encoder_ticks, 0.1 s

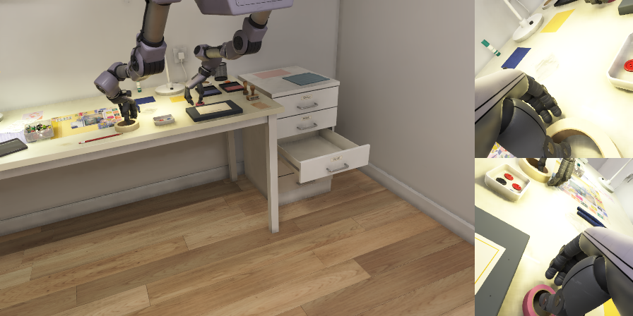R joints 29 -5 53 31 -66 -69, 569 -132 773, 0 0 -100, 48 88 0, 20, tips 15 30 124, 22 65 125, 5 64 125, -12 65 122, -32 66 109. L joints 31 1 50 33 -58 -59, 594 197 771, 0 -1 -100, -68 73 0, 36, tips 15 -21 124, 23 -72 125, 5 -72 125, -13 -73 122, -33 -73 109. Torso joints 617. Base. Camera -871 736 1302, 71 -54 -46, -63 -77 -7
2378,1996,2657,2395,1300,1266,20,15,30,124,22,65,125,5,64,125,-12,65,122,-32,66,109,2395,2058,2620,2420,1384,1374,36,15,-21,124,23,-72,125,5,-72,125,-13,-73,122,-33,-73,109,617,0,0,2048

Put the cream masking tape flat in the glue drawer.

2379,1997,2651,2397,1304,1264,20,15,29,124,22,65,125,5,64,125,-13,65,122,-32,66,109,2395,2058,2620,2419,1384,1375,36,15,-21,124,23,-73,125,5,-73,126,-13,-73,122,-33,-73,109,617,0,0,2048
